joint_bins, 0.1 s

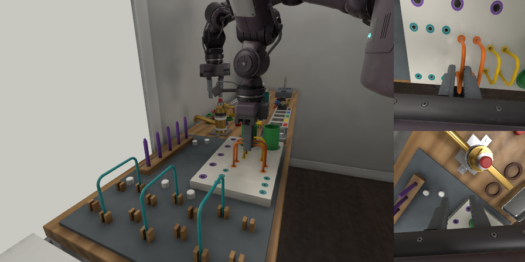R joints 119 36 -129 85 -71 25 -1, 556 -265 190, 0 0 -100, -70 -71 0, 32. L joints 110 7 -118 113 -59 9 13, 360 -7 105, 0 0 -100, 1 -100 0, 13. Torso joints 735. Base. Camera 249 496 327, 44 -83 -33, -89 -45 -5

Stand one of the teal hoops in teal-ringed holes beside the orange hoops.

128 128 128 128 128 128 128 73 131 129 131 130 126 131 129 29 128 128 128 128
